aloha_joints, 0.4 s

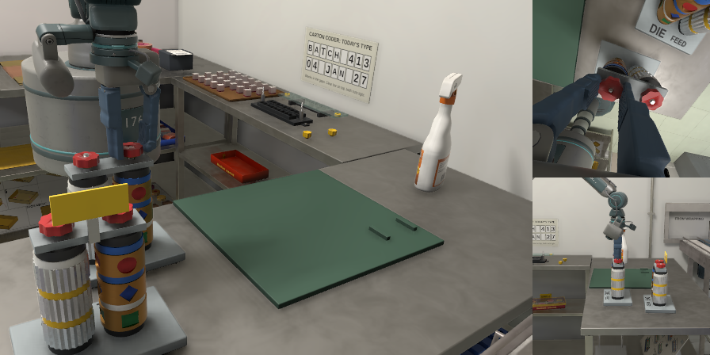R joints 37 41 88 0 50 163, 522 -368 196, 0 -1 -100, -34 -94 1, 32. Torso joints 249. Camera 1083 -844 477, -48 78 -41, 83 55 7
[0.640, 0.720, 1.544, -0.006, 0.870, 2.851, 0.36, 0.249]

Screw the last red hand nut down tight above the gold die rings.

[0.643, 0.724, 1.547, 0.004, 0.867, 2.941, 0.50, 0.249]
